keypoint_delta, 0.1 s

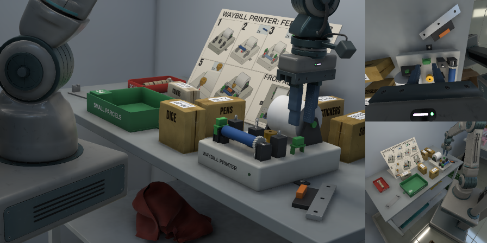R 238 277 1025, 0 100 0, -80 0 -59, 31. Base. Camera 399, 1 28 96, 100 -5 0

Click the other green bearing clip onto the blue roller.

R500502500500500500500500500 B500500500
